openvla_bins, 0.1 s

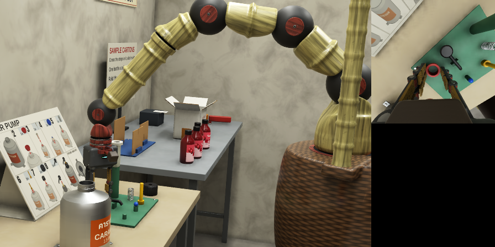R -259 241 1498, -6 98 17, 79 -6 61, 40. Camera 1297, 6 -98 -18

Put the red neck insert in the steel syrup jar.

129 119 125 128 128 128 66
